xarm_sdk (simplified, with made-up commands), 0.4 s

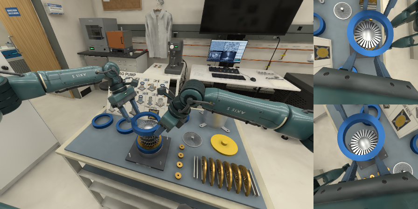R 451 67 201, 15 42 -89, 94 -34 0, 52. L 499 203 204, -14 -42 -90, -95 33 0, 52. Base. Head 11 34. Camera 116 17 548, 81 16 -57, 20 -98 0
right.set_servo_cartesian([451.0, 66.9, 200.9, -179.8, -26.7, 70.3])
right.set_gripper_position(402)
left.set_servo_cartesian([498.7, 202.5, 204.3, -180.0, -26.2, -109.1])
left.set_gripper_position(400)
base.move(0.0, 0.0, 0.0)
head.move(11.5, 34.4)

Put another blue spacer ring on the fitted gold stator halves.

right.set_servo_cartesian([453.9, 65.9, 202.5, -179.9, -28.4, 70.7])
right.set_gripper_position(387)
left.set_servo_cartesian([497.7, 183.2, 203.1, -179.7, -27.8, -109.6])
left.set_gripper_position(385)
